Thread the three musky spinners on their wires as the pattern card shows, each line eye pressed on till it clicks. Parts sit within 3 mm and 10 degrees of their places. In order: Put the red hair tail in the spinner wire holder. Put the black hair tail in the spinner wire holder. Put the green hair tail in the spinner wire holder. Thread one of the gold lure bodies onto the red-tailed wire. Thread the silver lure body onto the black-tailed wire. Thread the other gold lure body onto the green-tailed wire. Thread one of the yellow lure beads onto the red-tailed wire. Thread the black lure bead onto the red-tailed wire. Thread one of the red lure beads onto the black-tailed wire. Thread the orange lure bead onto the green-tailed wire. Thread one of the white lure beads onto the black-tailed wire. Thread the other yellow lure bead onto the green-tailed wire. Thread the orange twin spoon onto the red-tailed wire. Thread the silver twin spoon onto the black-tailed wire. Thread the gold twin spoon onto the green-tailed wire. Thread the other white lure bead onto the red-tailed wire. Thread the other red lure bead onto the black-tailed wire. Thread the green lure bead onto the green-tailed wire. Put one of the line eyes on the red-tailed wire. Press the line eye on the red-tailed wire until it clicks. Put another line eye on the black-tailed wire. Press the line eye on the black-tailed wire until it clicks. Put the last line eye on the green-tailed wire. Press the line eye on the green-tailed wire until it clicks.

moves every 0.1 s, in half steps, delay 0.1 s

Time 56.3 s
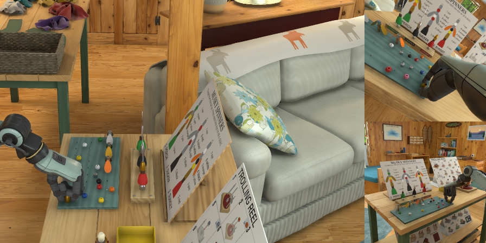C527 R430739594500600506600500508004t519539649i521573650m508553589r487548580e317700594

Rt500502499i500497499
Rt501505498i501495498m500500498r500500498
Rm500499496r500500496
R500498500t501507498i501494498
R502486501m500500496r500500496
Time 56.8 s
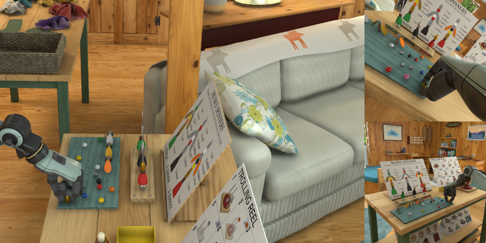C527 R430739594499600506600500508002t520540648i522571650m508552586r487548576e317700594

R503472505t500506499m500500496r500500497
R515460520
R528450538m500500497r500501498
R543446558
R553446571
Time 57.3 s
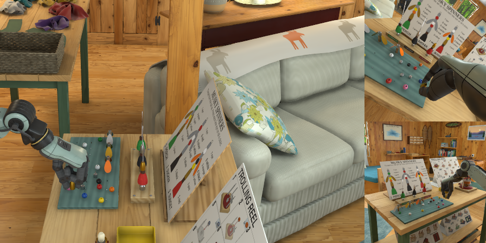C527 R434729600500600506600500508002t519540649i521571650m508552582r487549573e322700595

R556448577m500501499r500501499
R554450577
R554450577
R555450575
R556450577
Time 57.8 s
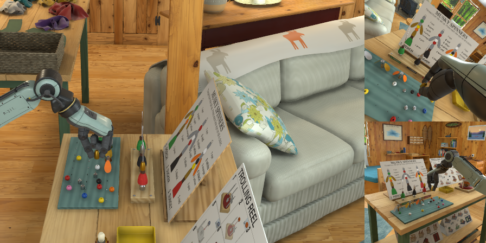C527 R451714623499600506600500508003t519540649i521571650m508553580r487550572e345694601

R558452578
R556452577
R555452578
R555452578501500498500
R554452577
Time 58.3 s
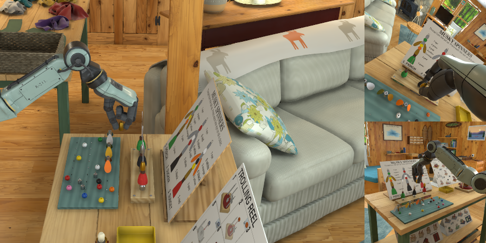C527 R467701645499600506600501508003t519540649i521571650m508553580r487550572e364682612

R552454573
R548458565
R538468549
R523478532
R510490513
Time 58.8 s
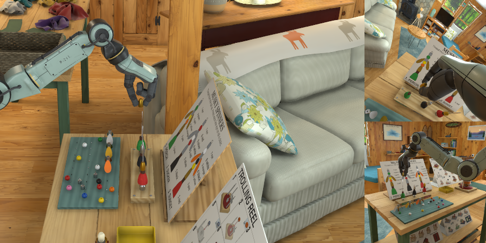C527 R478692660499600506600501508003t519540649i521571650m508553580r487550572e376670622

R502496504
hold
Rt502506498
hold
hold
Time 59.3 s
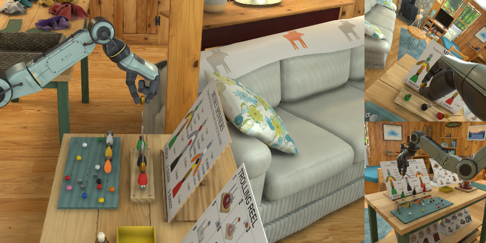C527 R479691661499600506600500508003t520541649i521571650m508553580r487550572e376670622

R501514498
R501528498
R500532497
R501526498
R500526500
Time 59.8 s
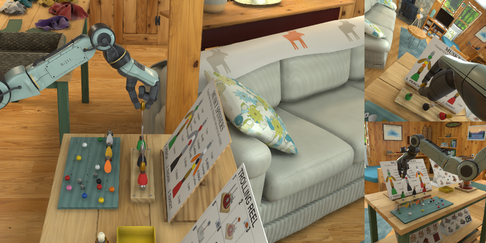C527 R479697660499600506600500508003t520541649i521571650m508553580r487550572e375672621

R500528500
R500542500
R500558500
R500572500
R500574500t500505499i500496499
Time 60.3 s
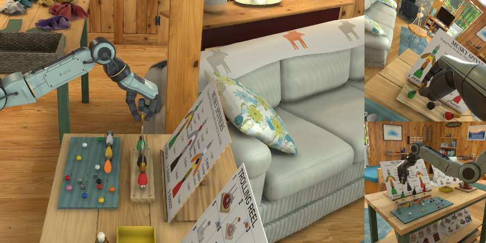C527 R479711660499600506600500508003t520540649i522571650m508553580r487550572e372675620

R500558500t500502500i500499500
R500538500t500499500i500501500
R500518500
Ri500501500
Rt500499500i500501500
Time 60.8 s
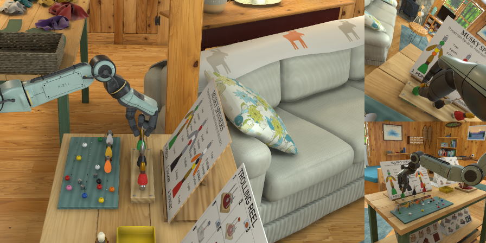C527 R479720660499600506600500508005t520538649i521572650m508553580r487550572e370676619

Rt500497500i499503500
Rt500495500i499504500
Rt500497500i499504500m500500501r500500501
Ri500503500m500500503r500499504
R500498500i500502500m499501504r500499506
R500488500m499501504r500499506
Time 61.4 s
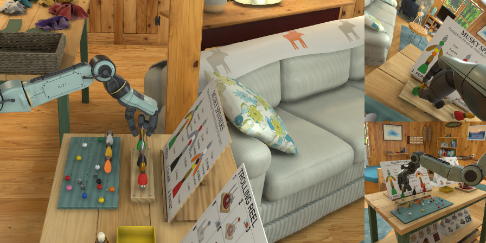C527 R479720660499600506600500508012t520534649i521577650m508553583r487549575e370676619

R500472500m500500503r500499504
R500454500m500500503
R500440500
R499434502m500500502r500500501
R499436502m500500502
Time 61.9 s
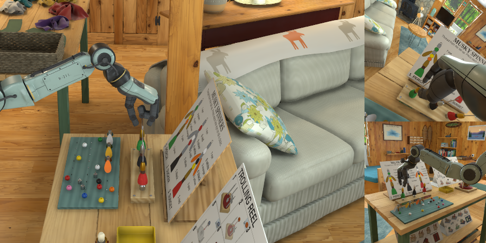C527 R479707660500600506600500508012t520534649i521578650m508554587r487548579e372674620

R500450500
R500468500m500499501
R500486500m500499501
Rm500499501
hold
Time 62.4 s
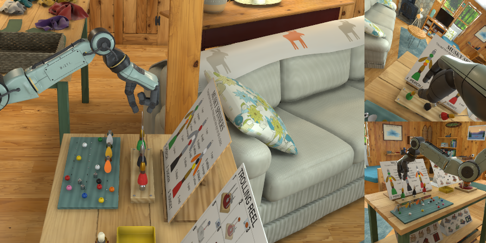C527 R479699660500600506600500508012t520534649i521578650m508553589r487548580e374672621

hold
Rt499499500i499503500
Rt499489502i498514502
Rt499472502i498528502
Rt500460500i499535500
Rt501466498i500533497
Rt501477496i501521496
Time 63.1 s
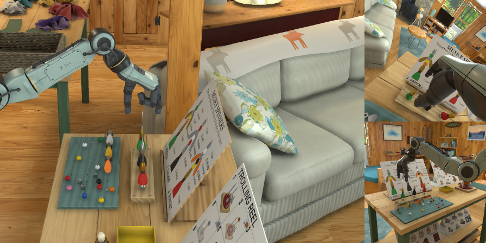C527 R479699660500600506600500508068t519497650i519615651m508553589r487548580e374672621

hold
hold
hold
hold
R490502484t500508501i500497501
R477502468500498500500t500512501i500493501
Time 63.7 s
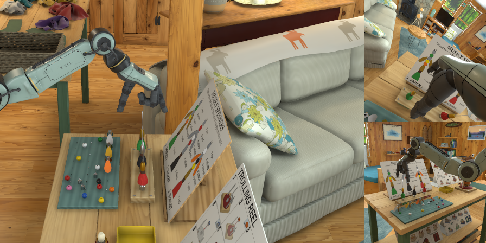C527 R479699660500600506600500508083t520487647i520625648m508553589r487548580e373673620

R456500456498490499500t500514501i500490501
R439498445497484500500t500512500i500490500
R436510433497484500500t500511500i500490500
R445522419499486502500t500509499i500490500
R454532411497488503500t500510494i500489499
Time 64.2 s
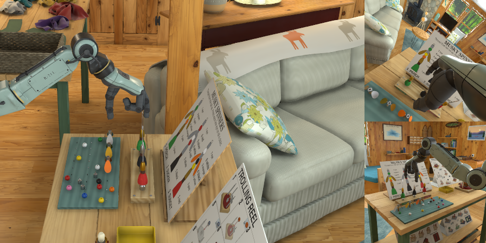C527 R465701645500600504598499519055t520507649i520610650m508553589r487548580e361685610

R466536408499492502500t501511486i500489493
R476544409499496502500t502511482i501489488
R486548409497500500500t501506487i502490483
R499554412497508500500t501506492i502491487
R508560417497514500500t501507497i502491493
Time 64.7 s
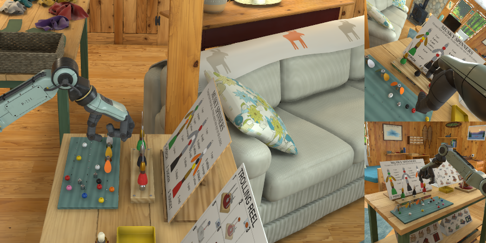C527 R458712620500600503597499523031t522522631i521591634m508553589r487548580e351691599

R505564421496516502500i501495498
R494564425496516499500t500501500i500497500
R484558433497514497500t500502500i500497500
R481550444497510500500t500501500i500497500
R484538459497506500500t500504500
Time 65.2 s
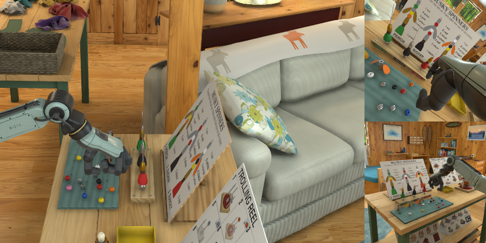C527 R457729600500600501600500509021t522528629i523583631m508553589r487548580e344694594

R490526471t500501499i500498499m500500499r500500499
R494514485t499500500i500499500m500500501r499500500
Rt500499500m500500501r499500500
Rt500502500i500497500m500500498r500500498
Rt500502500i500499500m499500500r501500500
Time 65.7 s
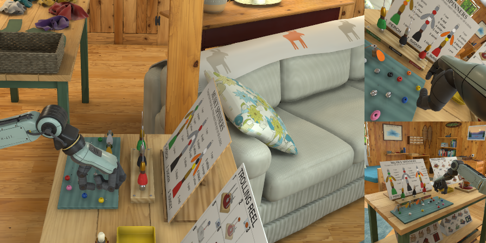C527 R454733594500600500600500508018t522529628i523581630m508552590r486548580e341695593

R502500501t500501500m499500500
Rt500502499i500498499m500500499r500500499
Rt500501500i500499500m501500501r500500501
Rt500500501
Rt500502500i500498500m500500499r500500499
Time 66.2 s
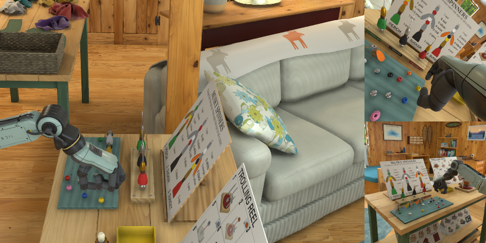C527 R455733595500600500600500508014t522532629i523578630m508552589r487548579e341695593

Rt500501500i500500501m499500500r500500501
Ri500499500r499500500
Rt500501500i500501500m500500501r500500501
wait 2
R500518500
R500538500
R499544502
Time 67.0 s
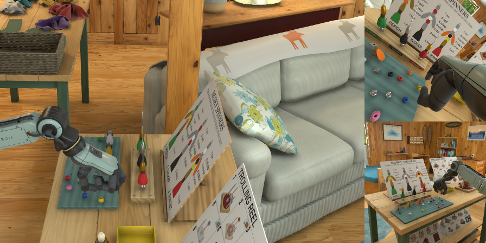C527 R455738595500600500600500508012t522534628i523579630m508552589r487548580e341695593

R499538502
R500528500
R498518499t500501500i500499500
R498508499t500505500i501495500
R500504500
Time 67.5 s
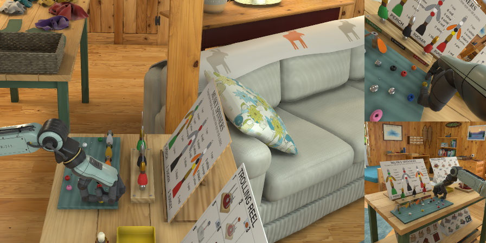C527 R455744595500600500600500508010t522535628i524577630m508552589r487548580e339696593

R500502500i501495500
Ri500495500
Ri500495500
Rt500501500i500495500
Rt500498500i500500499
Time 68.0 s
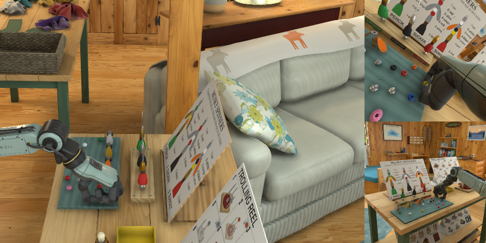C527 R455744595500600500600500508003t522539629i524570631m508552589r487548580e339696594

Rt500500499i500499499m500500497r500500497
R500498500m500500496r500500496
R500488500t500504499i500497500
R503474503m500500496r500500496
R514454509m500500496r500501497
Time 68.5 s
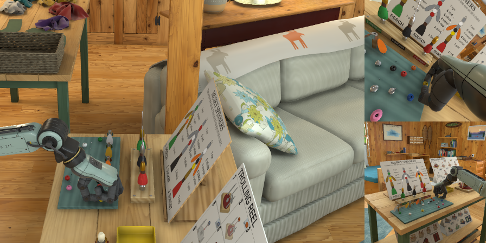C527 R455742595500600500600500507003t522539628i524570631m508552585r487548575e340696594

R529440515
R544428522r500501498
R554422526i501497498
R558416524500498500500
R556414517
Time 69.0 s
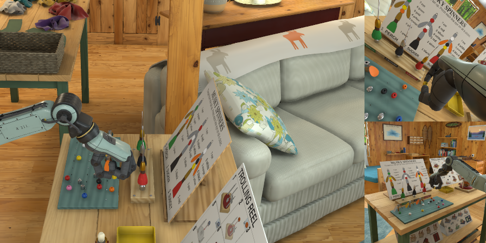C527 R467722600500600500600500508002t522539628i525569630m508552582r487550572e355690595

R554412513500500500500
R553412514
R548420526500502500500
R542434537
R532452534
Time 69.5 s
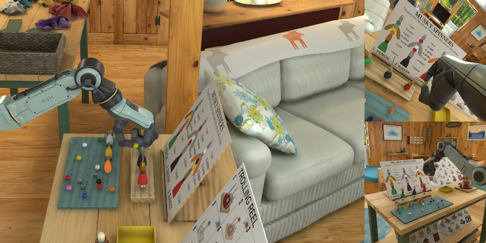C527 R480700606500600500600500507002t522539628i525569630m508552582r487550572e372678597

R521468525
R510484513
hold
hold
hold
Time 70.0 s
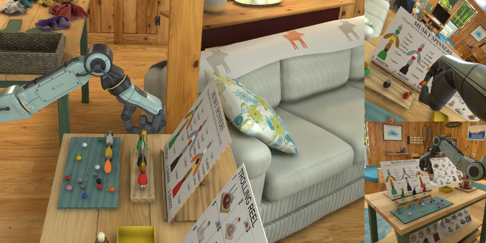C527 R483696610500600500600500507002t522539628i525569630m508552582r487550572e376675599

hold
R498516499501500493500
R498530499499500489500
R496534499499500489500
R497528500
R499530502500500497500
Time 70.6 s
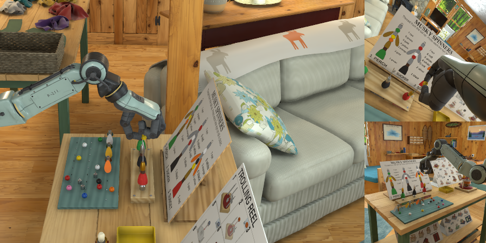C527 R483701610506600500600494507002t522539628i525569630m508552582r487550572e371679599

R500534500
R500550500t502503499i500498500m500500499
R500562500t501502499
R499558502t500501500i500499500m500501500
R499542502t499500500i500500499m500500501
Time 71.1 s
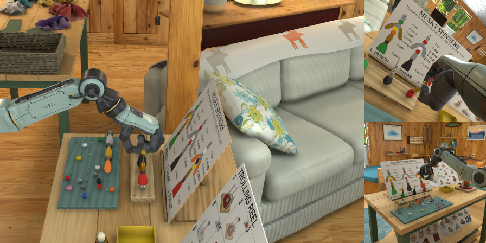C527 R483713610507600499600493507003t523539628i524570631m508552581r487550572e367682599

R500522500t499499500i500501499
Rt500499500
Rt500498500i500501500
Rt500496500i500503500
Rt500493501i499508500m500500502r500499502
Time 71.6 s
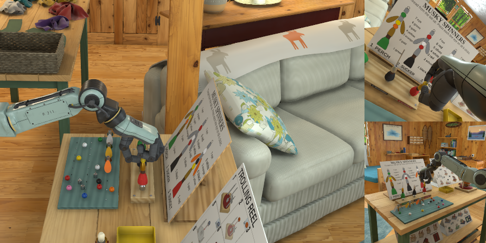C527 R483719610507600499599493507005t522537629i524571630m508552582r487550572e366683599

Rt500496500i499507500m500500505r500499505
Rt500499500m500500506r500499506
R500498500r500500505
R500482500m500500503r500500503
R500462500
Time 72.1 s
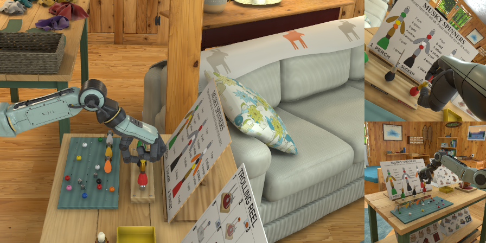C527 R483718610507600499599493507013t522534629i523579631m508552588r487549578e366683599

R500436500r500500501
R499420502
R500424503500502500500
R497444507502506501500
R484474523502514501500
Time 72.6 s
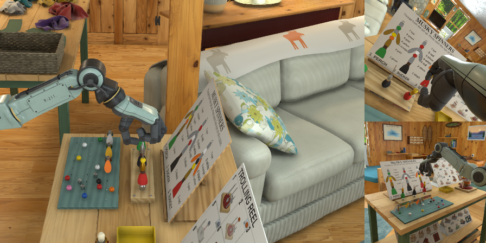C527 R483701610508600500600492506013t522534629i523579631m508552589r487549580e370680600

R467506538499522502500
R443534536499526504500
R424548524500530503500
R424560508502534504500
R430570500502534507500
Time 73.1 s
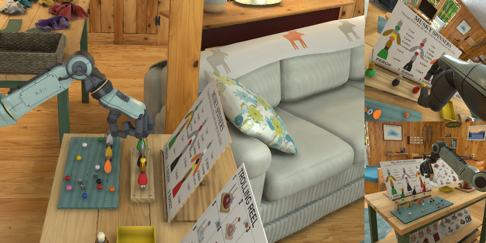C527 R469706618506600499598494482013t522534629i523579631m508552589r487549580e357688605

R442580502502530507500
R449586505501526506500
R452578505501518506500
R455564505500512503500
R463548504500508503500
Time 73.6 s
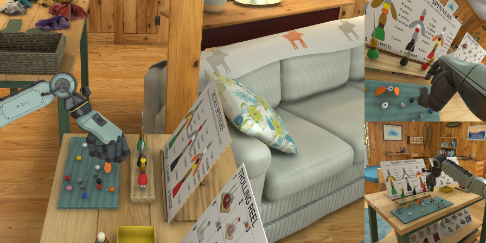C527 R455725619501600500592499460013t522534629i523579631m508552589r487549580e345693606

R475534503
R487518503500502500500
hold
hold
R501500498
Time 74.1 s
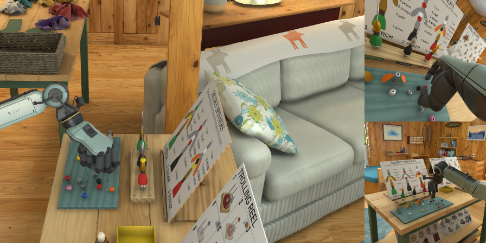C527 R449733619501600500590499456013t522534629i523579631m508552589r487549580e339696605

hold
R500500500
hold
hold
R500518500
R498538499500498503500
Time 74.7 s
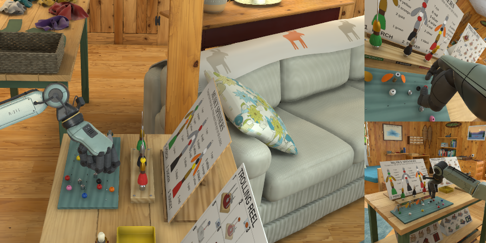C527 R449733619501600500590499456013t522534629i523579631m508552589r487549580e339696605

R498542499
R500536500
R500528500
R500518500t500502500i500498500
R500510500t500505500i500495500
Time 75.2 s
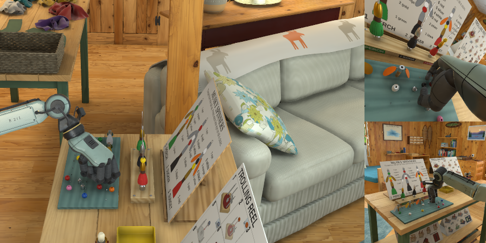C527 R449743619499600500590501457013t522534629i523579631m508552589r487549580e338696605

R498506499
Ri500495500
Ri501495500
R499500502t500501500i500495500
Rt500502500i500495500
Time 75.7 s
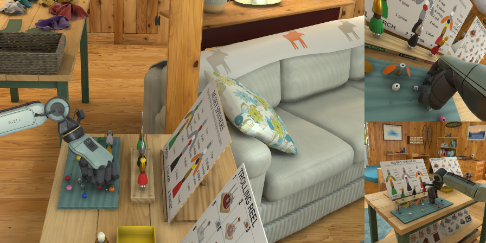C527 R449744619499600500590501457004t522539629i524572631m508552589r487549580e338696604

Rt500498500i500499500
Rt501501499i501498499m500500498r500500498
R500500500t501501498m500500496r500500496
R500488500t501504499i501497499
R503470500500498500500t500503499i500497499m500500496r500500496
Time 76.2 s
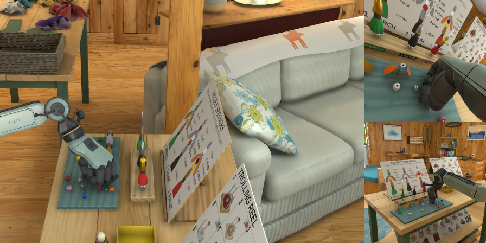C527 R449745619499600500590501457004t522538629i525570631m508552587r487549578e338696604

R511446499500492500500m500500496
R521428499500486500500r500501497
R535414498500480500500
R545408495500474500500m500501499
R552406493500470500500
